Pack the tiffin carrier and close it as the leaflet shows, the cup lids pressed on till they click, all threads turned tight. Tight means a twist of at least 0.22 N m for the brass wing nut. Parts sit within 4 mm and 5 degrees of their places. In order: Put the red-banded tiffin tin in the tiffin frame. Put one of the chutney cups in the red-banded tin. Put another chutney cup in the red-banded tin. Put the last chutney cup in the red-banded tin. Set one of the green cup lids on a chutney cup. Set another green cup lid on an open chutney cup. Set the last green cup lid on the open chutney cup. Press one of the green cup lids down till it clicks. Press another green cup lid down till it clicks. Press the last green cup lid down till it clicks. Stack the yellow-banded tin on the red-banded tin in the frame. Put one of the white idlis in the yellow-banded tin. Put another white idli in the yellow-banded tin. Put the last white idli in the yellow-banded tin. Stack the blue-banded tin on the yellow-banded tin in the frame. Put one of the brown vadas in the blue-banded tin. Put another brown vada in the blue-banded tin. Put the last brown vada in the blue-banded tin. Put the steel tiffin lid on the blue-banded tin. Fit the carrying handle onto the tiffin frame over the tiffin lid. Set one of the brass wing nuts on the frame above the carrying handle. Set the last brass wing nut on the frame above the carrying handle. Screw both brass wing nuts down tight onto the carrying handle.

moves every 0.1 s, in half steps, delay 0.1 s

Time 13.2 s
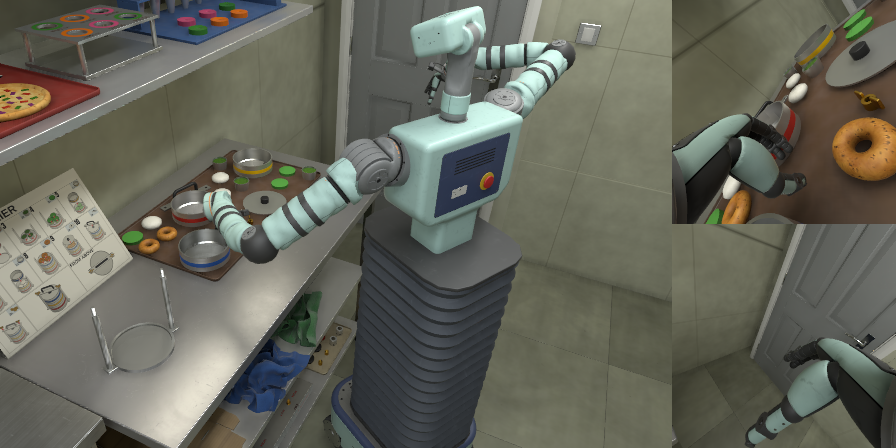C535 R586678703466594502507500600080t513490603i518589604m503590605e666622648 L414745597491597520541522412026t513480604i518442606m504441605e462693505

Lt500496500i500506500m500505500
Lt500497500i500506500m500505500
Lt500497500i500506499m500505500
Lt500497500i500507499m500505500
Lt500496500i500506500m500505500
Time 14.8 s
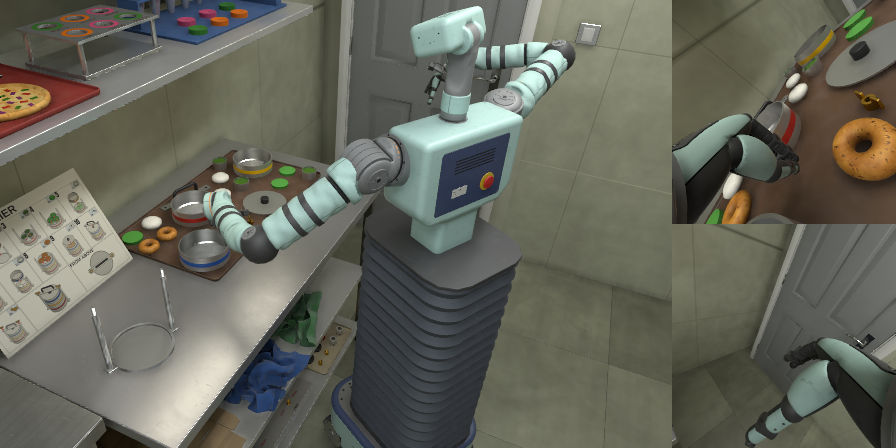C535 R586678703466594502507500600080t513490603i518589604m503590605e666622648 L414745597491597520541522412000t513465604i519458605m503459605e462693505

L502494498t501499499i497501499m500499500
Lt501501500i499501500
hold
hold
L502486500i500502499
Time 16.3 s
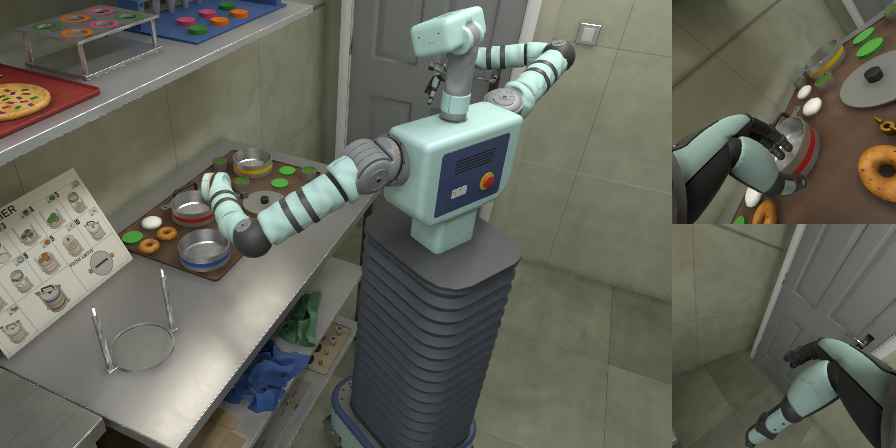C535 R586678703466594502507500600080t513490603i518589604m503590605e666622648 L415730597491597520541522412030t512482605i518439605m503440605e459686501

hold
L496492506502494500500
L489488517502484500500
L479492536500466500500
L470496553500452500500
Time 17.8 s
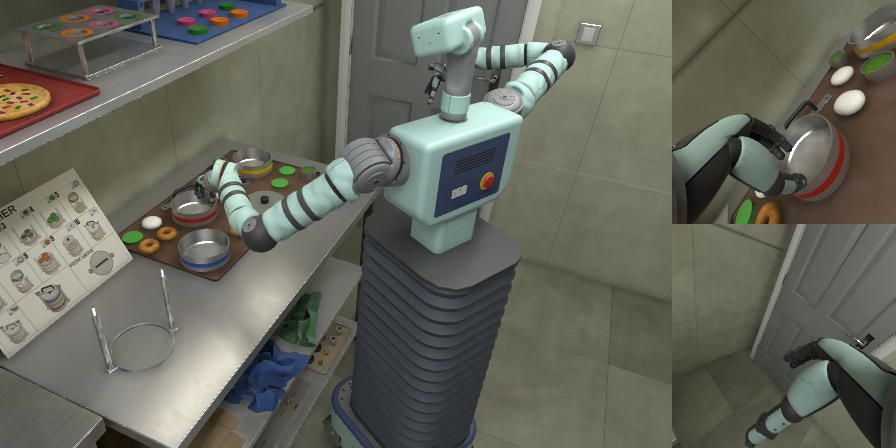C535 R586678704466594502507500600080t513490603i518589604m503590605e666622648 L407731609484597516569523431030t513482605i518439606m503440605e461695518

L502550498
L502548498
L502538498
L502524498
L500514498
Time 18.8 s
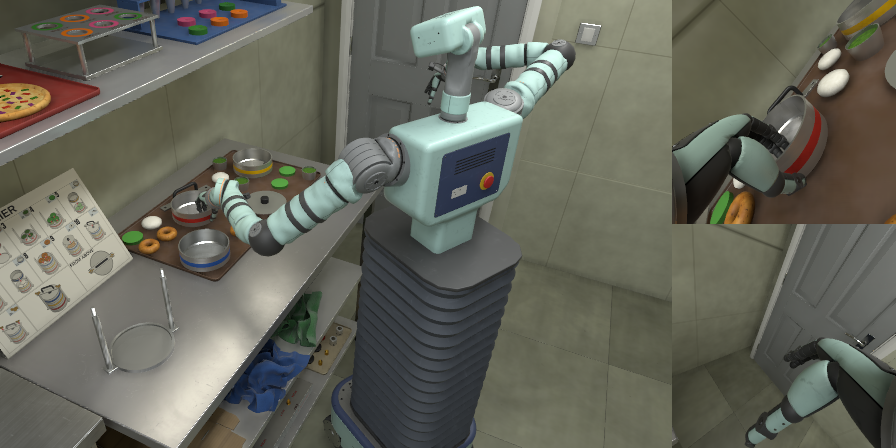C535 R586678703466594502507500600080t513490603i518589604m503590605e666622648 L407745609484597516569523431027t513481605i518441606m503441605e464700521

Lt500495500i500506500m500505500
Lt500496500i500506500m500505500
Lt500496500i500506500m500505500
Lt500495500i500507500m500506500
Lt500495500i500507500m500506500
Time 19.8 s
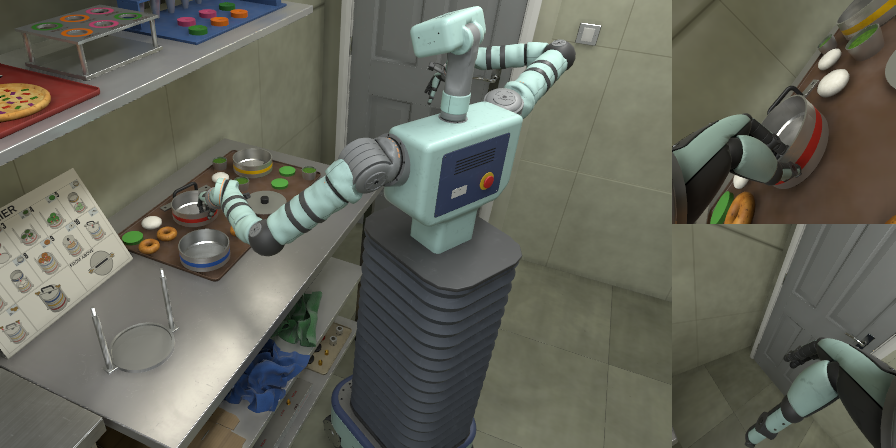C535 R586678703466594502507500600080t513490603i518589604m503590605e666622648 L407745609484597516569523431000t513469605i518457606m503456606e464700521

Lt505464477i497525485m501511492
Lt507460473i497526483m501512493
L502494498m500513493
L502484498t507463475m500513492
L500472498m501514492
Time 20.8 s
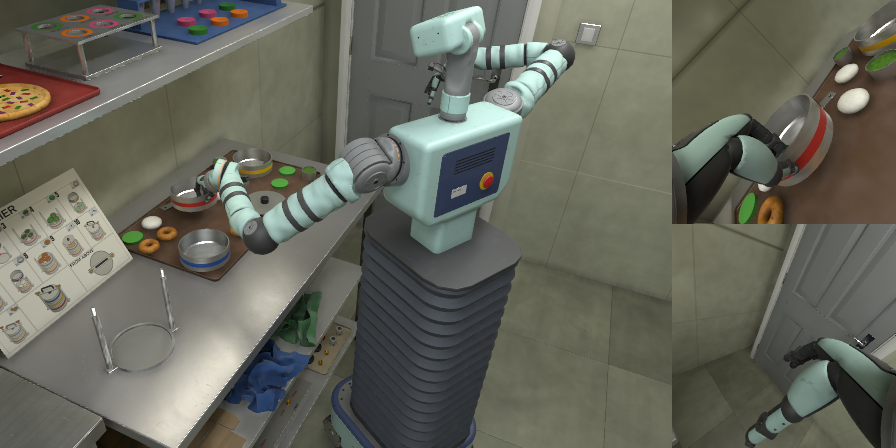C535 R586678704466594502507500600080t513490603i518589604m503590605e666622648 L407727606483597516573523435000t512467604i518459605m503456605e461696517

L506430421502476502500
L503446407502472502500
L500456402500470502500
L498462400500466502500
L496466398500464502500
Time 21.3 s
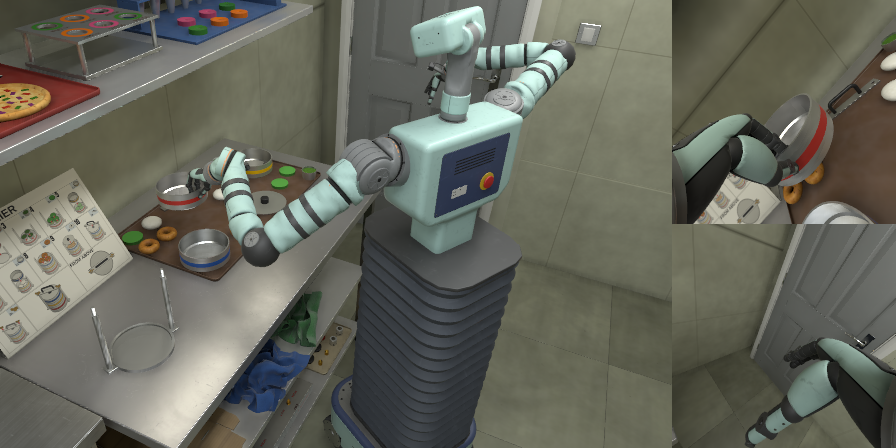C535 R586678703466594502507500600080t513490603i518589604m503590605e666622648 L408711583478597512586525456000t512467604i518459605m503456605e463693502

L496464398500464502500
L496462398500466502500
L496462400500468502500
L496460400500468502500
L498458400500472502500
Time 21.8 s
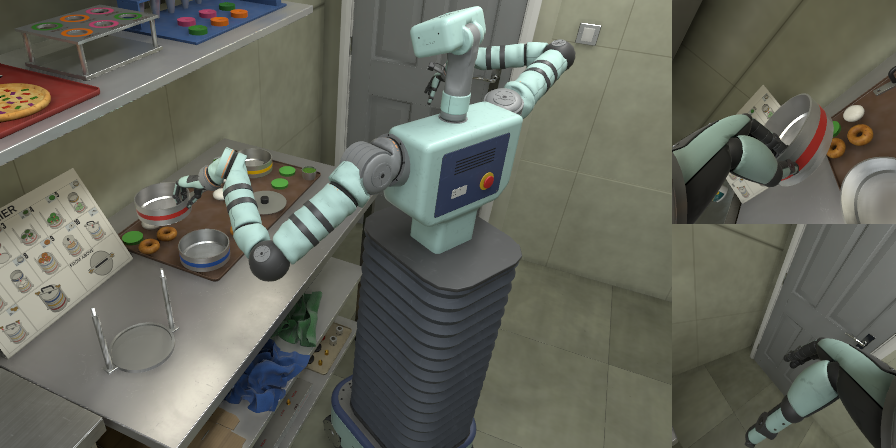C535 R586678703466594502507500600080t513490603i518589604m503590605e666622648 L406701555474596505595526485000t512467604i518459605m503456605e469691487

L498460398498476502500
L500464398498480504500
L502466396498482504500
L503472393498484502500
L503478393498484502500
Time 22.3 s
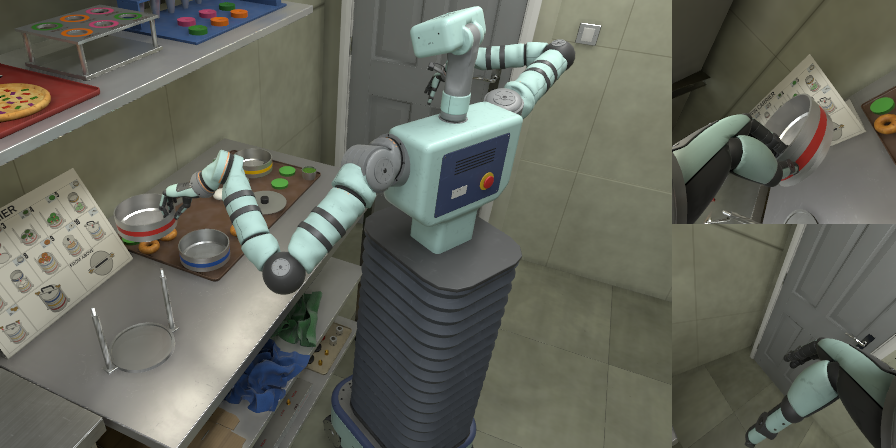C535 R586678703466594502507500600080t513490603i518589604m503590605e666622648 L406692527472596500596528504000t512467604i518459605m503456605e478688475

L505486393500484502500
L505490391500486504500
L507496391498486504500
L508502395498484502500
L507510409498486502500
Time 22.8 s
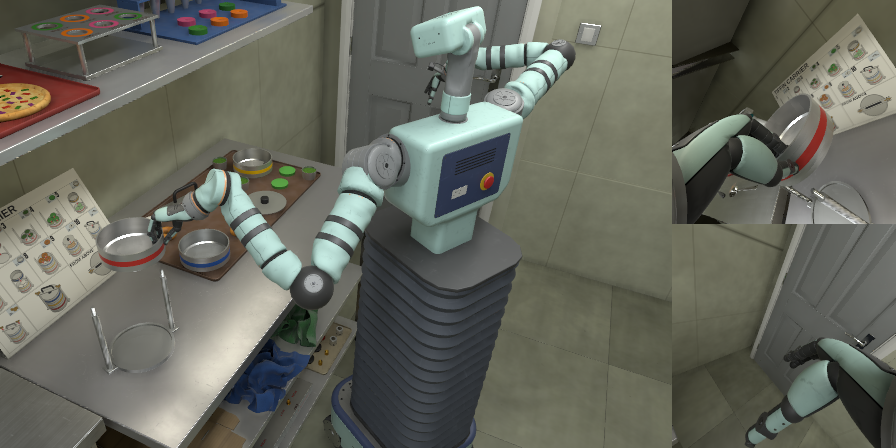C535 R586678703466594502507500600080t513490603i518589604m503590605e666622648 L407690498470595496594530517000t512467604i518459605m503456605e493689464

L506516427498488502500
L506518451498492502500
L504514474498496502500
L501506490
L502500498
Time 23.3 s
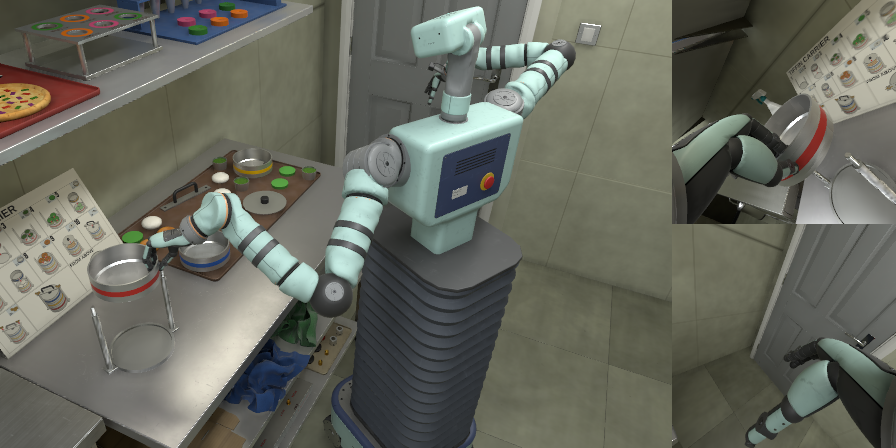C535 R586678703466594503507500600080t513490603i518589604m503590605e666622648 L408694483470595493592531524000t512467604i518459605m503456605e503691462

L502496500
hold
hold
hold
L500496502
hold
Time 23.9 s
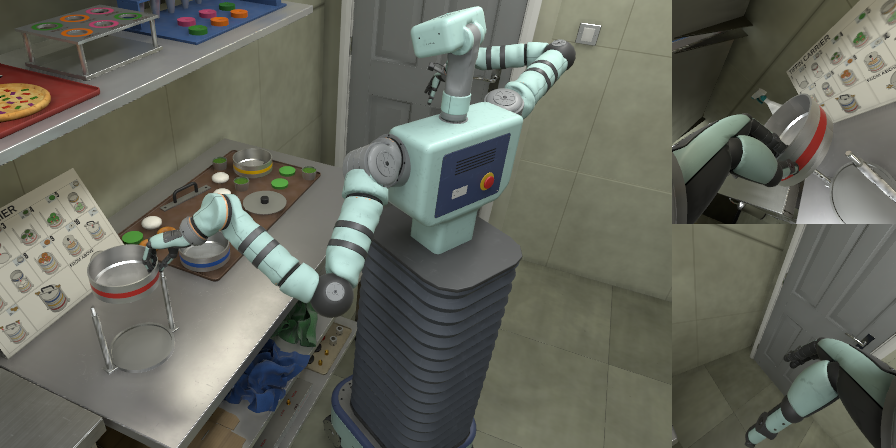C535 R586678703466594503507500600080t513490603i518589604m503590605e666622648 L408695483470595493592531524000t512467604i518459605m503456605e504692462

hold
L502496502
hold
hold
L502506500
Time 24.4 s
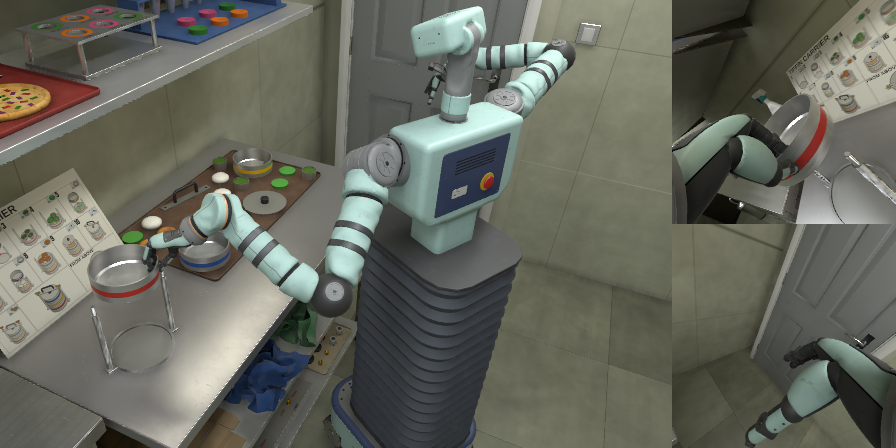C535 R586678703466594503507500600080t513490603i518589604m503590605e666622648 L408695483470595493592531524000t512467604i518459605m503456605e503692462

L502522498
L502544496502500500500
L504566496502500498500
L504582498
L502594500
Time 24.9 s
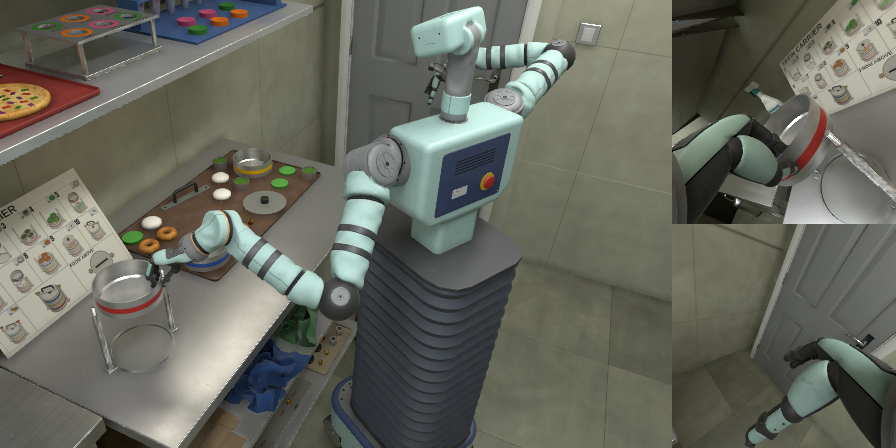C535 R586678703466594503507500600080t513490603i518589604m503590605e666622648 L409708482471596494593530524000t512467604i518459605m503456605e507696464

L500596500
L502592500
L502580500t509463475i497526484m502514491e517520517
L502566500e511514513
L502552500e509514515
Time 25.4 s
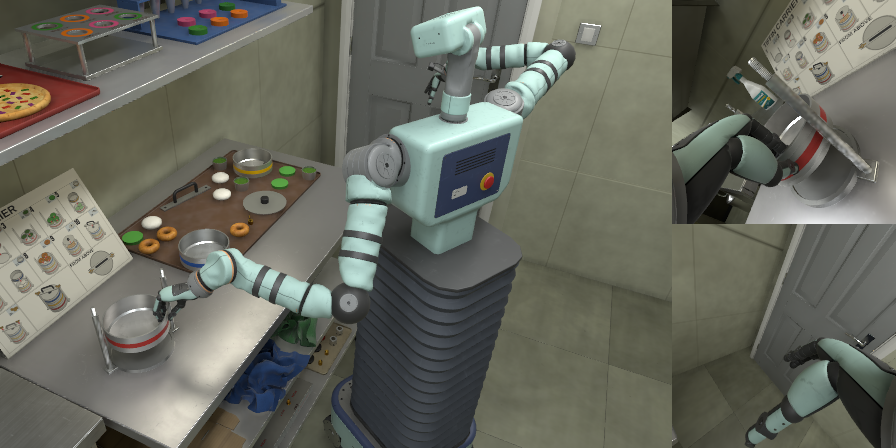C535 R586678703466594502507500600080t513490603i518589604m503590605e666622648 L409733482471596494593530524000t513466604i518459605m503456605e514705471

L502538500e505512514
L500524500e503508510
L502514500e502506506
Le502502502
L502498500
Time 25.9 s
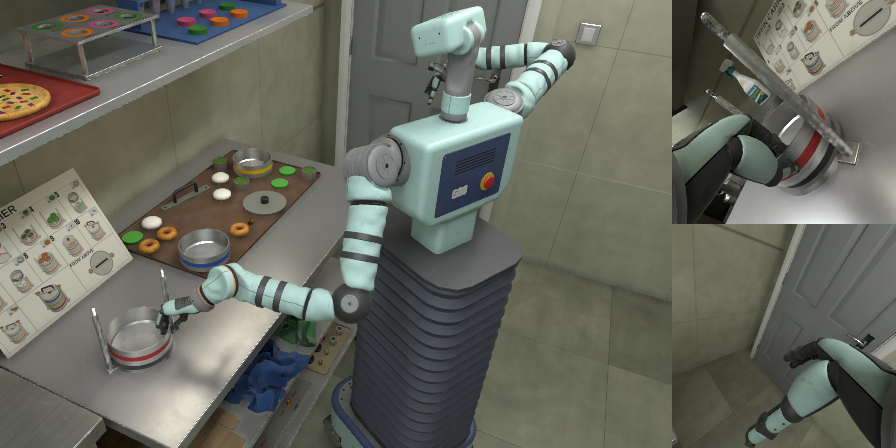C535 R586678703466594502507500600080t513490603i518589604m503590605e666622648 L409742482471596494593530524000t513466604i518459605m503457605e515708474

hold
hold
L498500502500500498500
L496504504500502496500
L498508502
L500508502500500498500t505471484i498521489m501510494
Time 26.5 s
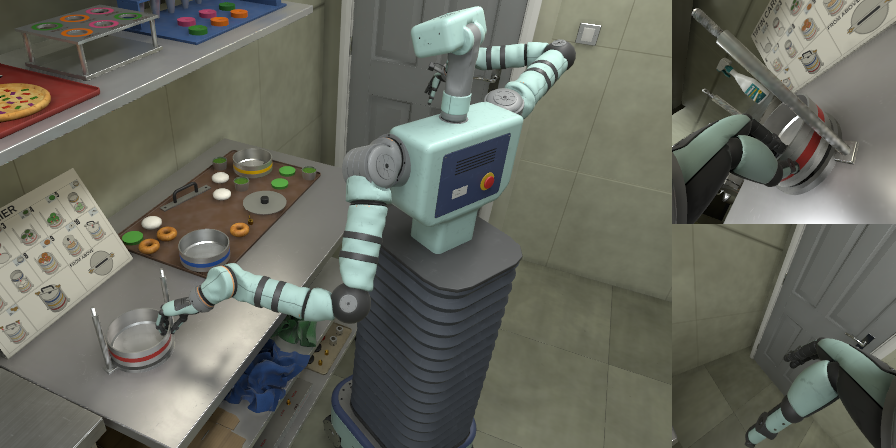C535 R586678703466594503507500600080t513490603i518589604m503590605e666622648 L408743483473596494593528523000t513466604i518459605m503457605e514708474

Lt502489496i499507497m500504498
Lt500501500i500499500m500499500
L500500500t500501500i500499500m500499500
Lt500502500i500499500m500498500
Lt501502500i500498500m500498500
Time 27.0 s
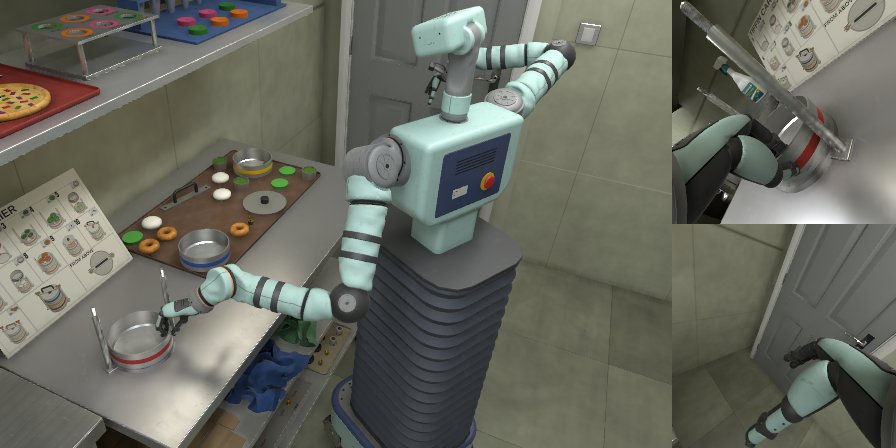C535 R586678703466594502507500600080t513490603i518589604m503590605e666622648 L408745483474596494593527523000t513469604i517456606m503455605e514708474

Lt501505500i500492500m500494500
Lt500507500i500490499m500493500
Lt500505500
Lt499502500i500496500
hold
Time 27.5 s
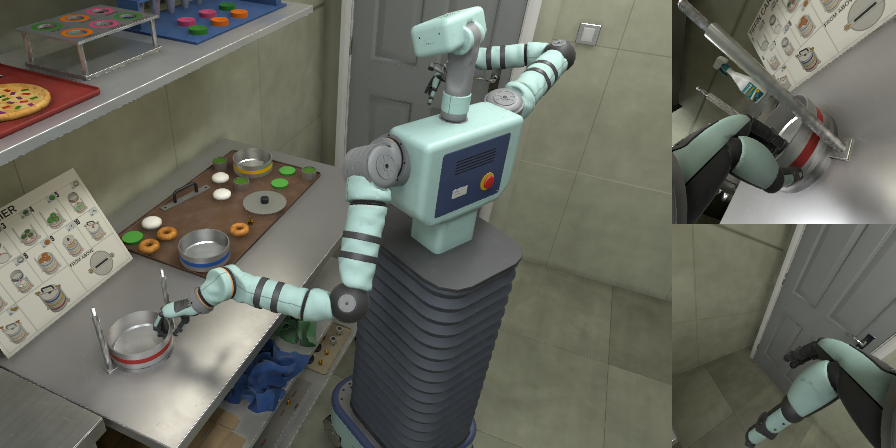C535 R586678703466594502507500600080t513490603i518589604m503590605e666622648 L408745483474596494593527523014t513475604i517448605m503448605e514708474

hold
L500486500
L500470500
L500448500
L502426498
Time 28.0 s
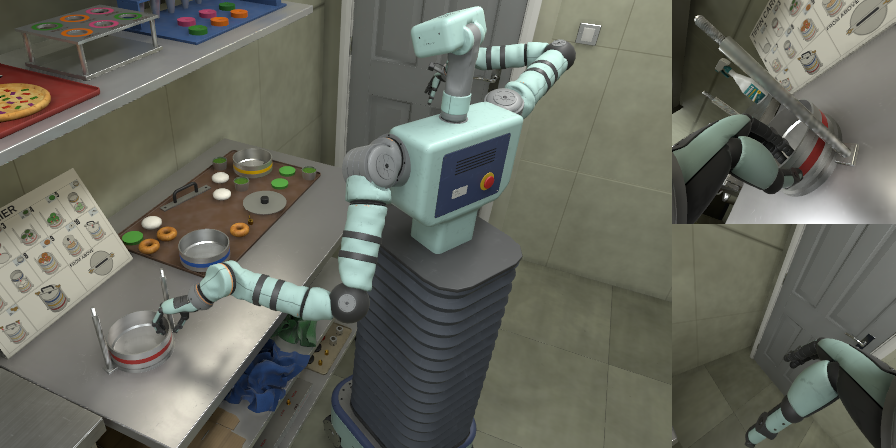C535 R586678703466594502507500600080t513490603i518589604m503590605e666622648 L408741483474596494593527523015t512475604i517447605m503447605e514707474

L502408498
L500396500
L500392500
L500394500
L500404500
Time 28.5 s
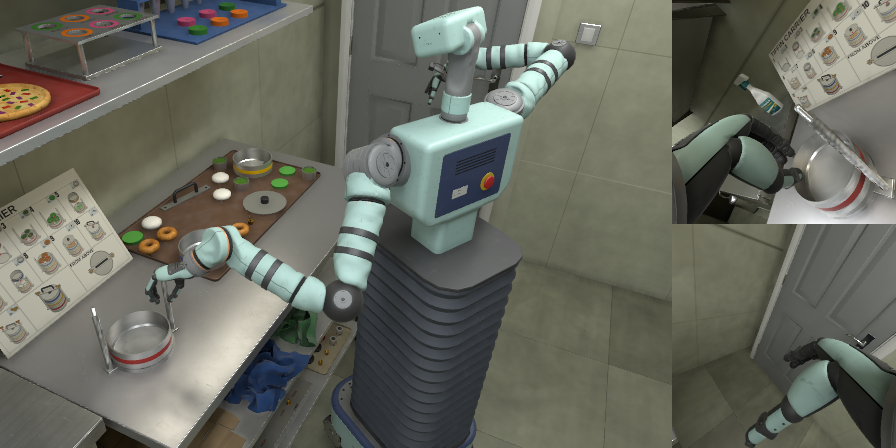C535 R586678703466594503507500600080t513490603i518589604m503590605e666622648 L409714483474596494593527523015t512475604i517447605m503447605e509700467

L500418500
L500444500
L502466500
L502482500
hold
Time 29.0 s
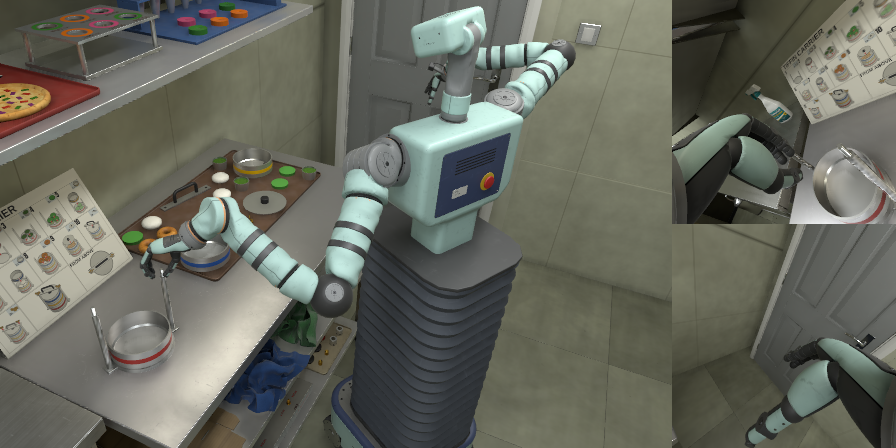C535 R586678703466594502507500600080t513490603i518589604m503590605e666622648 L409698483474596494593527523015t512475604i517447605m503447605e503693463

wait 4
L500498498
hold
hold
L500498500
hold
hold
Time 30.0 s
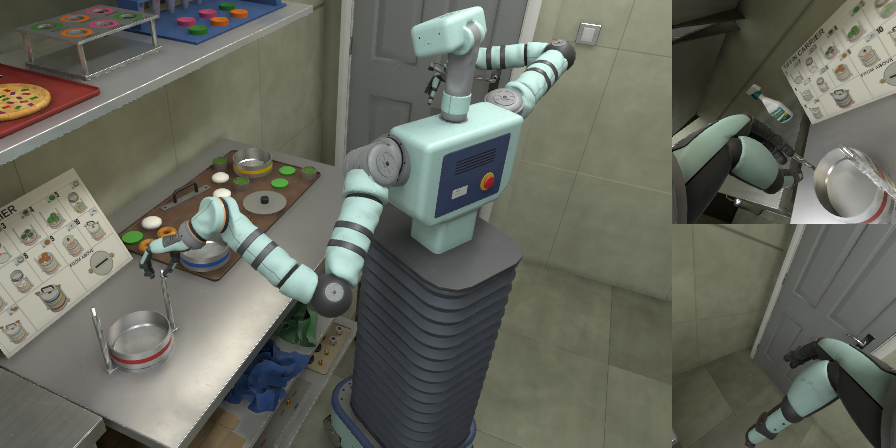C535 R586678703466594503507500600080t513490603i518589604m503590605e666622648 L408698483474596494593527523015t512475604i517447605m503447605e503693463

Lt500503501i500495501m500502498
Lt500514502i499483502m501512488
Lt500527501i497471500m501515474
Lt501531499i496470498m501513465
Lt500525497i496479496m501506472
hold
Lt500506498m501501494
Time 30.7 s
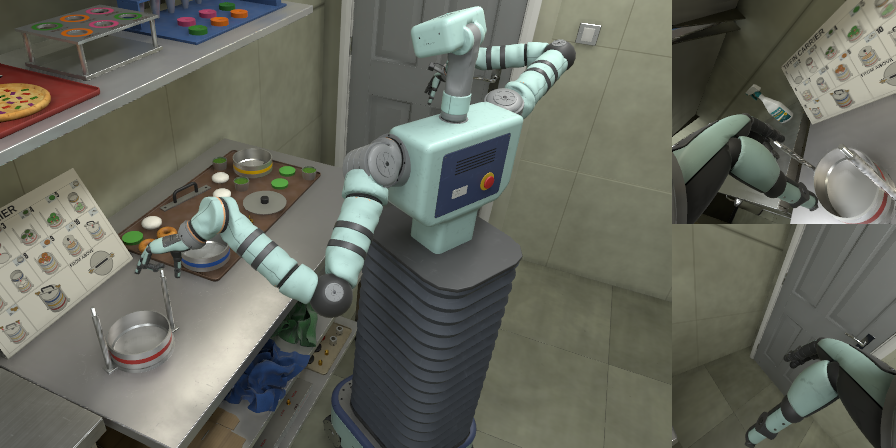C535 R586678703466594503507500600080t513490603i518589604m503590605e666622648 L408698483474596494593527523053t513505605i514415605m505464570e503693463

Li500499500m500500496
hold
B501499497
B502498488
B503495474
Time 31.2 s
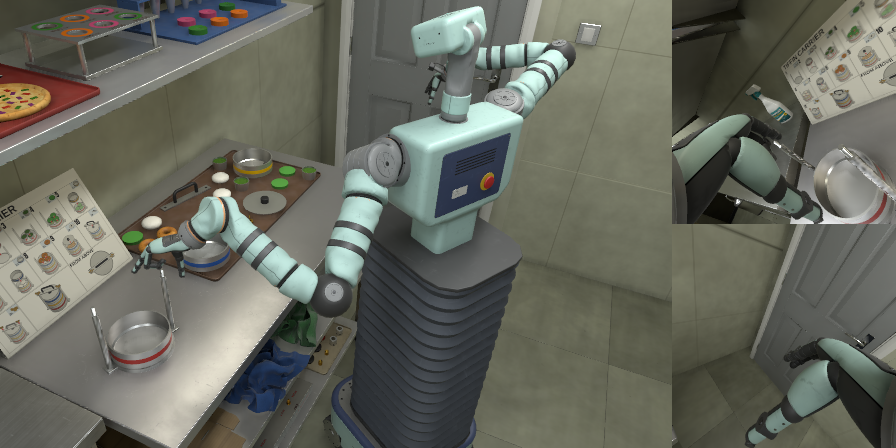C535 R586678703466594503508500600080t513490603i518589604m503590605e666622648 L408698483474596494594527523061t513511603i513411604m505464563e503693463

B505492461
B507489449
B508487440
B509486433
B509485430
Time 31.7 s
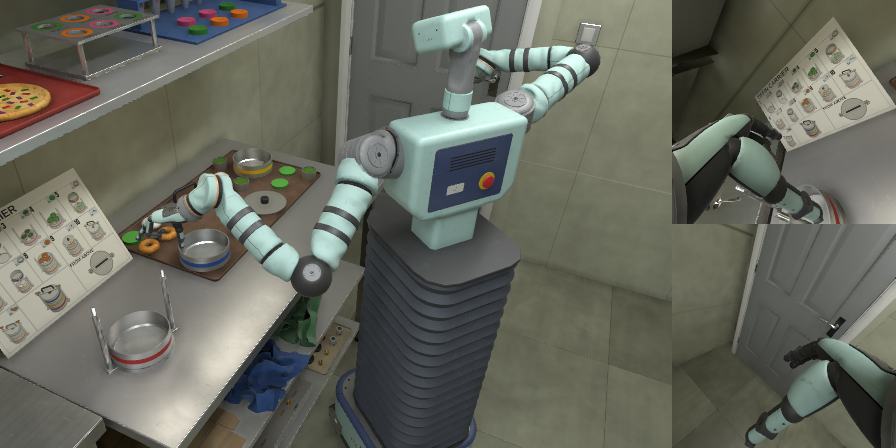C535 R613678704467594508524500597080t513490603i518589604m503590605e682622637 L401698517473596499596527507061t513511603i513411604m505464563e491693481

B509485430
B508486432
B507488438
B507489447
B506491459
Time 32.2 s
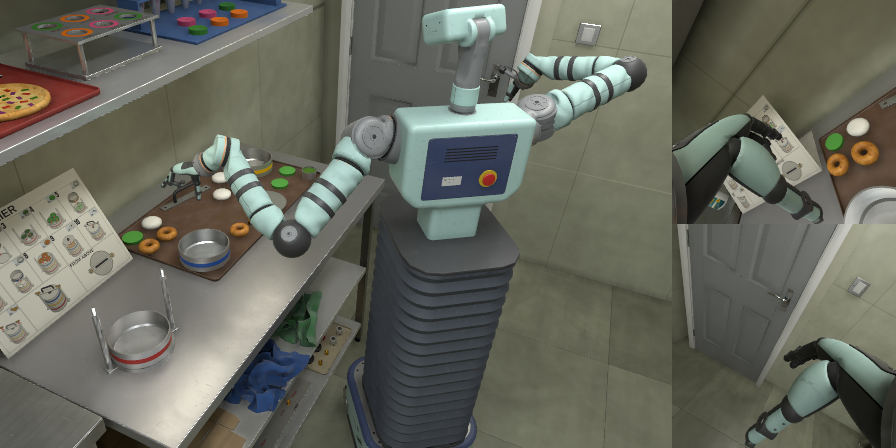C535 R655678698470594516548500588080t513490603i518589604m503590605e704622614 L402698571474596505595527482061t513511603i513411604m505464563e479693513

B504494471
B502497485
B502501492
B505505486
B509509472
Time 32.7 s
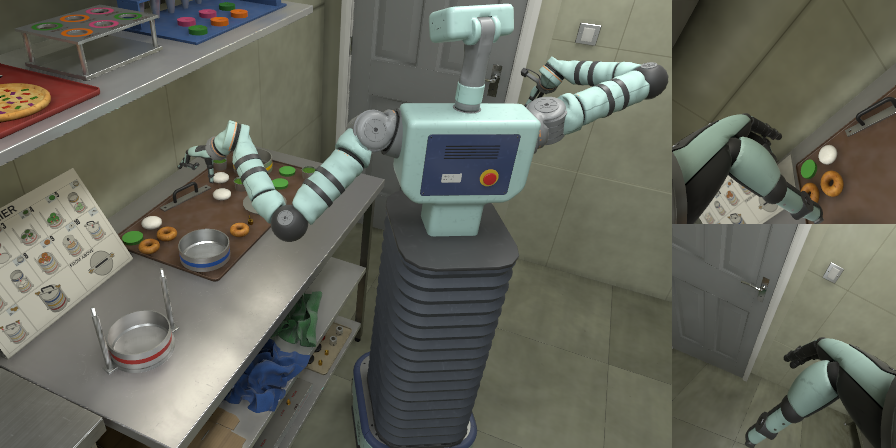C535 R670678692471594519557500582080t513490603i518589604m503590605e711622604 L406697592474596508592527473061t513511603i513411604m505464563e477693526

B514512459
B519515447
B522518438
B524520432
B525520430
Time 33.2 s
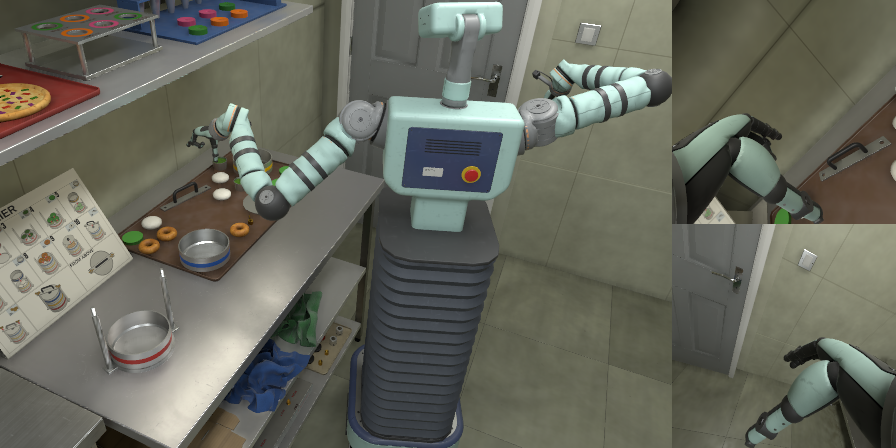C535 R682678683476594524570500571080t513490603i518589604m503590605e707622590 L404698630476596513586527457061t513511603i513411604m505464563e463693554

B525519430
B523519433
B521517440
B518514449
B514511460
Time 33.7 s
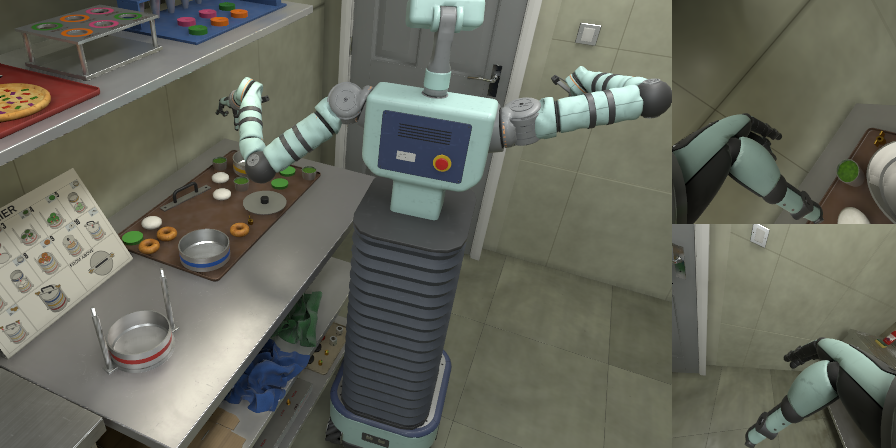C535 R697678668483594529586500551080t513490603i518589604m503590605e697622570 L414698688480596518572527436061t513511603i513411604m505464563e452693598

B509508474
B504504489
hold
hold
hold
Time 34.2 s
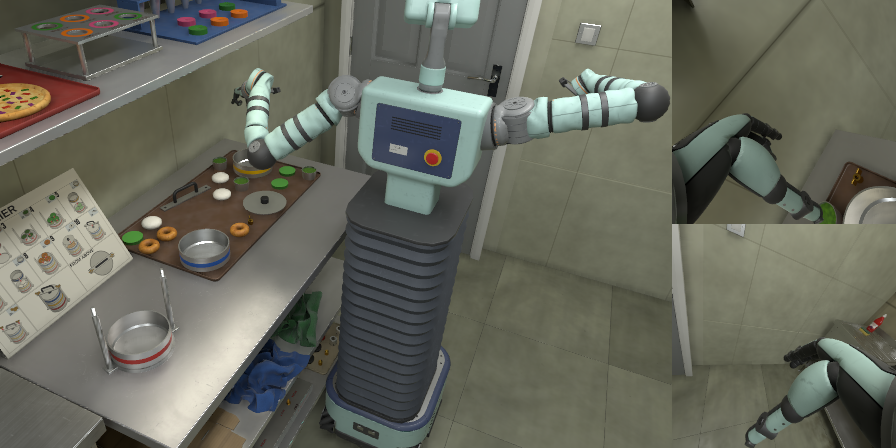C535 R701678662485594531590500543080t513490603i518589604m503590605e693622564 L421698706482596520567527430061t513511603i513411604m505464563e451693614

hold
hold
hold
hold
hold
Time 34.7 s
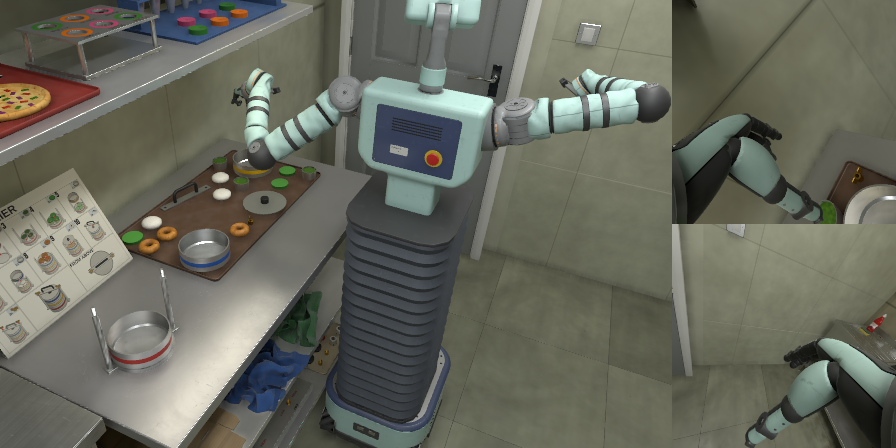C535 R701678661485594531590500543080t513490603i518589604m503590605e693622565 L421698706482596520567527430061t513511603i513411604m505464563e451693613

hold
L500496498t500490501i500504501
L498498498500498498500t500490502i500510502
L490510499502496494500t500490502i500505501m500500499
L480528496503494492500t500477501i500520503m500500498
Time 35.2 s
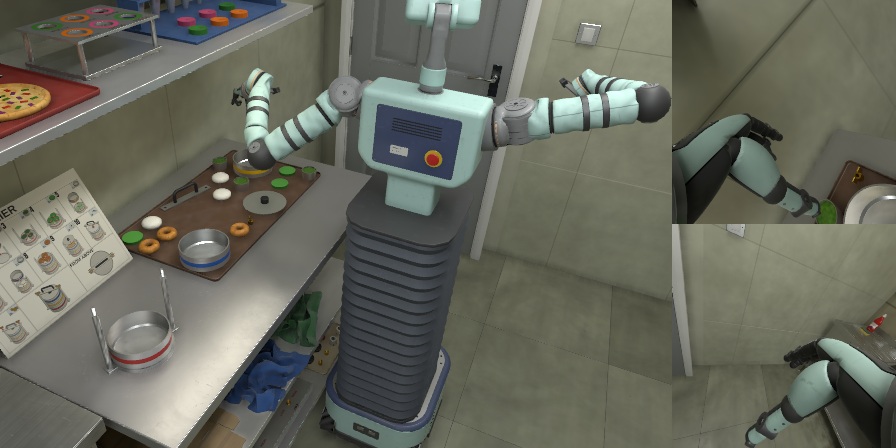C535 R701678661485594531590500543080t513490603i518589604m503590605e693622565 L421698705482596520567527431052t513504604i513415605m505464563e451693613

L467548493505490486500t500499500i500502500m500499500
L457562489506486477500t500490500i500511501m500500499
L451570488508482473500t500509499i500492498m500500501
L449576488512478469500i500495498
L449578488514478469500
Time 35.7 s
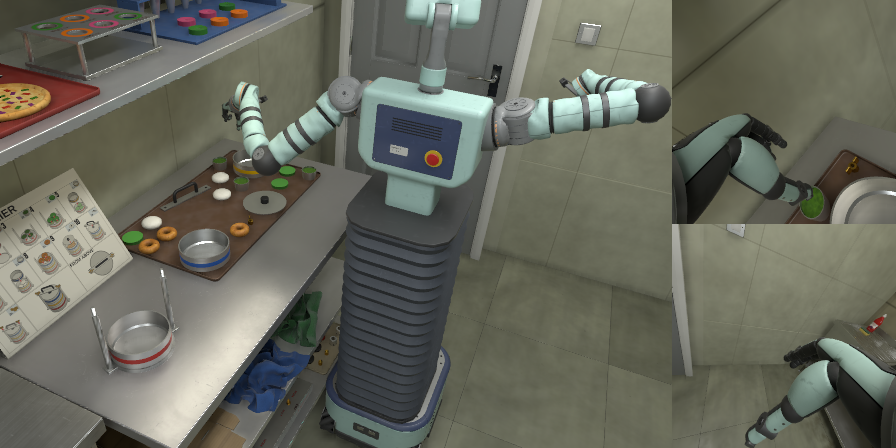C535 R701678661485594531590500543080t513490603i518589604m503590605e693622565 L412712704497597524578517440035t513493605i513427607m505463562e455697613

L451576490514480471500i500498499
L459568489510482477500
L469556492509486483500t500501500
L484538495505492492500
L494522496504496496500
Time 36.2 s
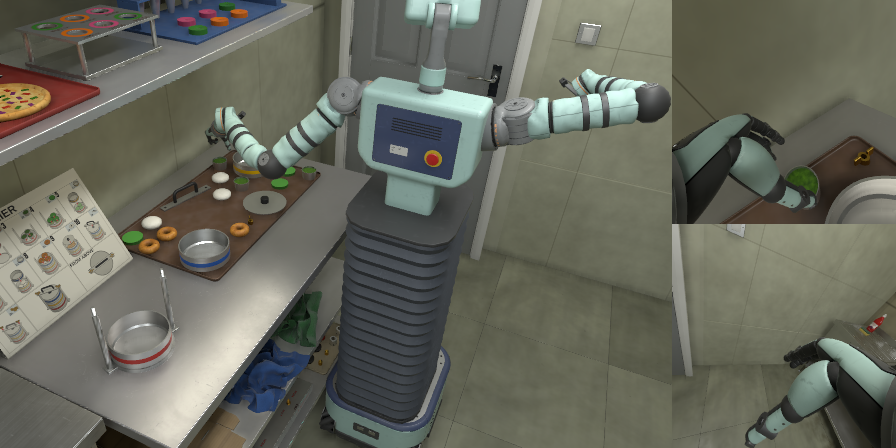C535 R701678661485594531590500543080t513490603i518589604m503590605e693622565 L400733701516592535590501456045t513500605i513421605m505464562e458702617

L498508498
hold
hold
hold
L500498500
L500506498
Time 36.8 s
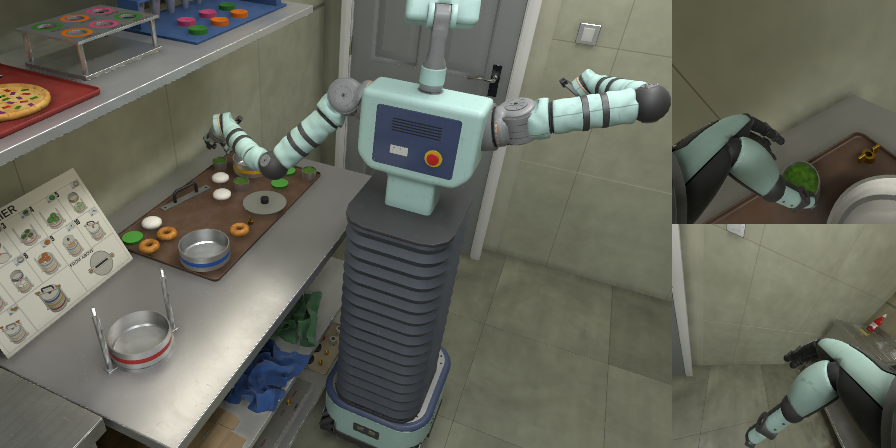C535 R701678661485594531590500543080t513490603i518589604m503590605e693622565 L399736701517591537591500458046t513501605i513421605m505464562e459703617

L500518498
L500530498
L502542496
L502540496
L500526498
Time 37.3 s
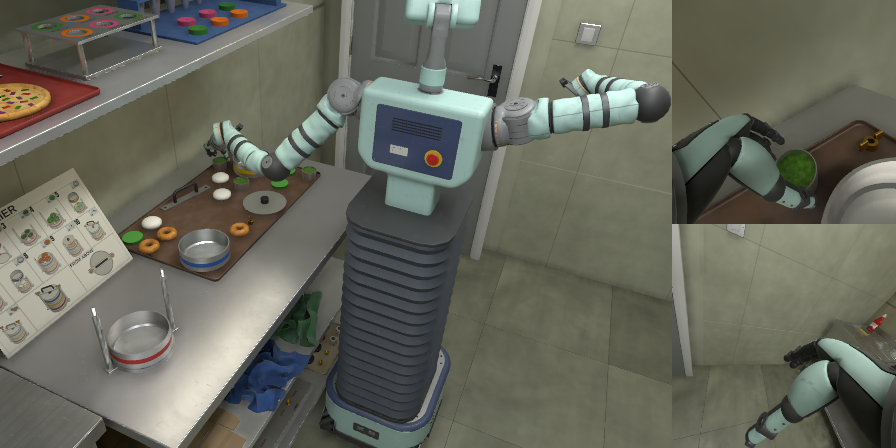C535 R701678661485594531590500543080t513490603i518589604m503590605e693622565 L399744700517591537591500458046t513501605i513421605m505464562e461705618

L500512500
hold
hold
Lt500498500i500505501
Lt500496500i500507501
Lt500496500i500506500
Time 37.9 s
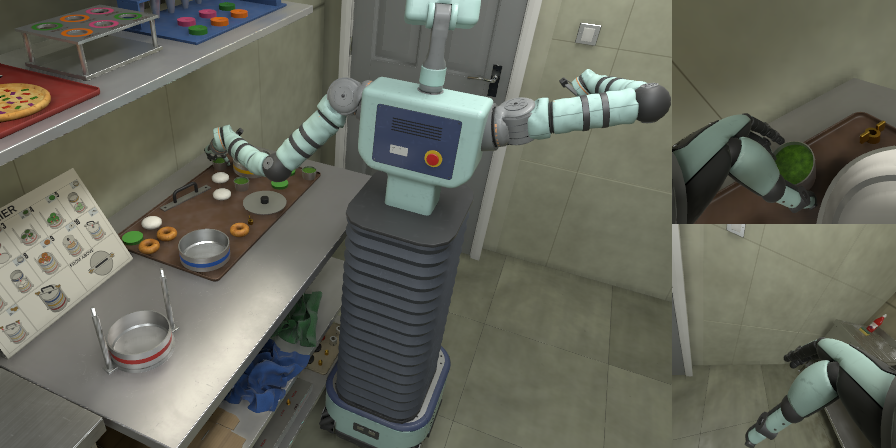C535 R701678661485594531590500543080t513490603i518589604m503590605e693622565 L399747700517591537591500458045t513500605i513422605m505464562e462706619

L500498500t500496500
Lt500496500i500503500
Li500505500
Lt500497500i500505500
Lt500497500i500505500
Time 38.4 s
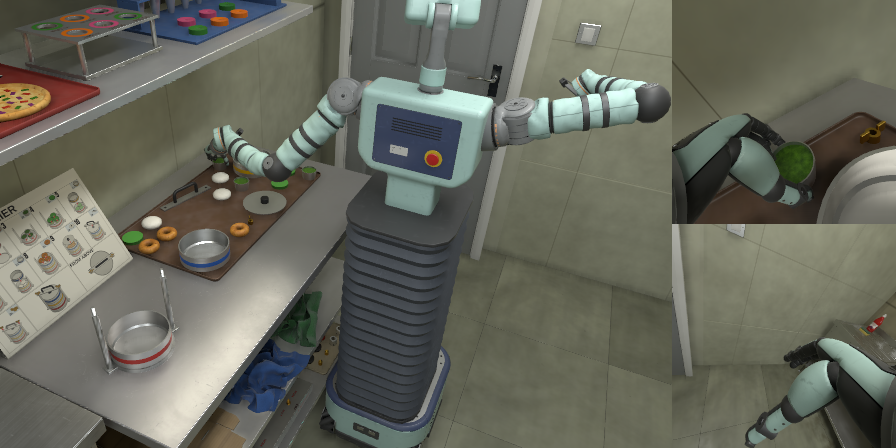C535 R701678661485594531590500543080t513490603i518589604m503590605e693622565 L399747700517591537591500458035t513494605i513430605m505464562e462706619

Lt501500500i500501500
Lt500496500i500505500m500500499
Lt500491500i500509499m500500497
Lt500489500i501511499
Lm500500497
Lt500488499i501511499m500500497
hold
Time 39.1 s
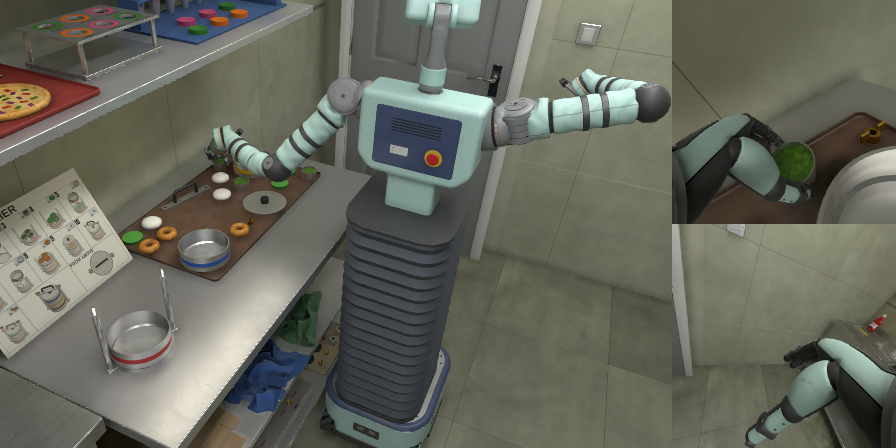C535 R701678661485594531590500543080t513490603i518589604m503590605e693622565 L399747700517591537591500458032t513493605i513433605m505463559e462706619

Lm500500497
hold
L500494498
L500486498t501489499m501500498
L502472500
L502450500
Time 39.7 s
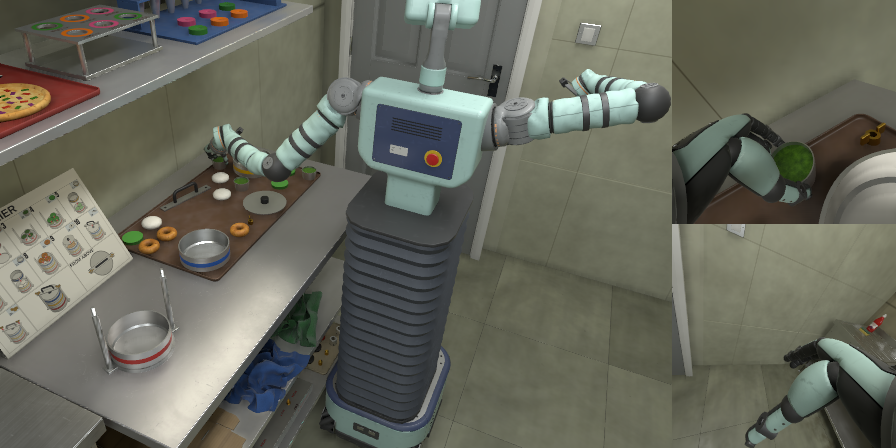C535 R701678661485594531590500543080t513490603i518589604m503590605e693622565 L399746700517591537591500458032t512492604i513433605m505463555e462705619

L500432500m500499498
L500424500
L502426498e484482495
L502444500
L500466500
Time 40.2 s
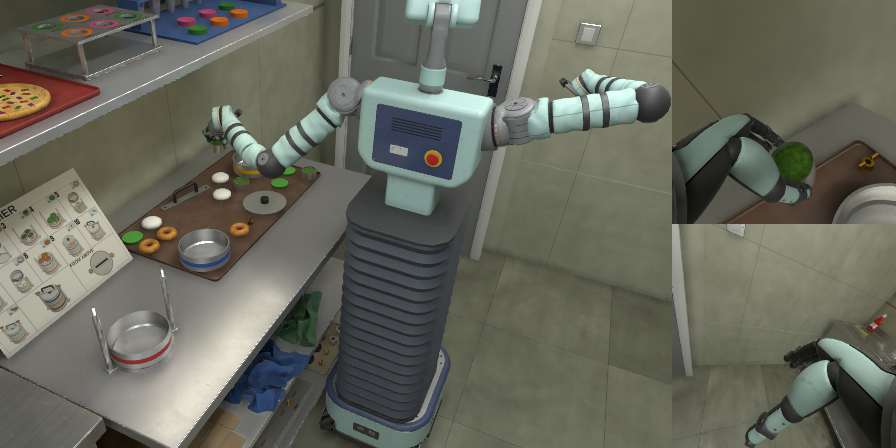C535 R701678661485594531590500543080t513490603i518589604m503590605e693622565 L399728700517591537591500458032t512492604i513433605m506462553e458701616

L500484500
L500492500
hold
hold
B499500501
B493498510
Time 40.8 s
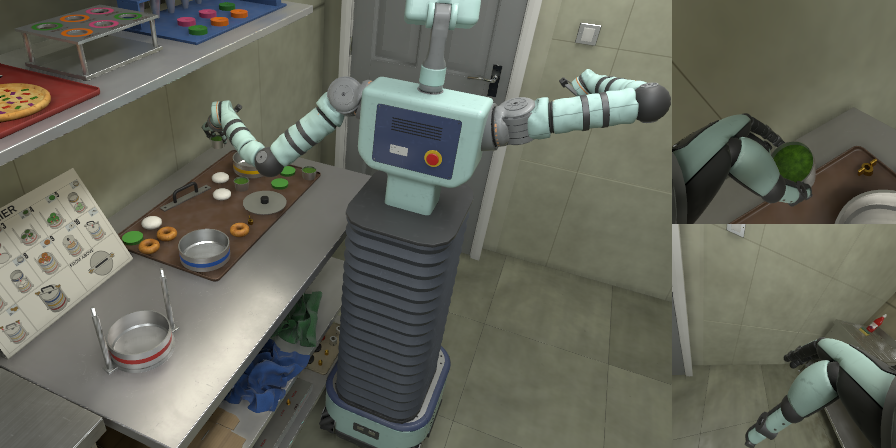C535 R701678661485594531590500543080t513490603i518589604m503590605e693622565 L399725700517591537591500458032t512492604i513433605m506462553e456700616

B482494527
B471489543
B463486554
L501492484 B460485558
B462486555
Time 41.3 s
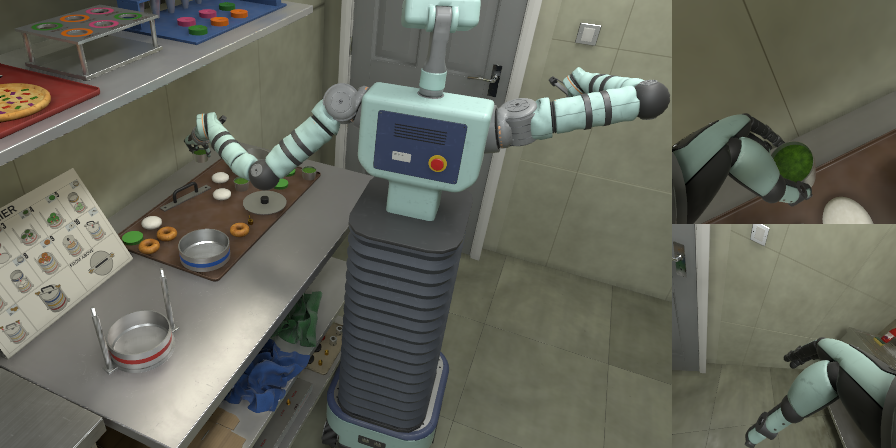C535 R691678666482594528584500554080t513490603i518589604m503590605e695622567 L387726668513591538595500469032t513492604i513433605m506462553e454699589

B469489545
B480493530
B491498514
B491500513
L497502508498498500500 B480500527
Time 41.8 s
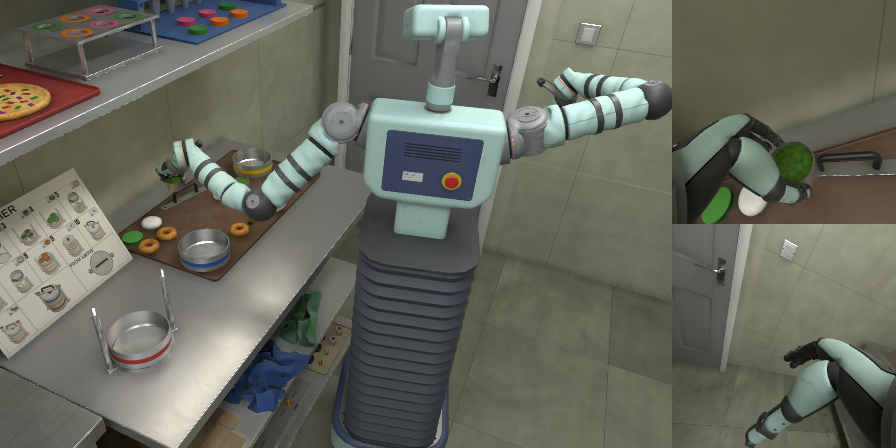C535 R680678666477594526575500566080t513490603i518589604m503590605e697622573 L379725624507591541599500483032t513492604i513433605m506462553e455700559

B468500544
L498494474502500500500 B459499555
L500494474 B456499558
B460499553
B469500542
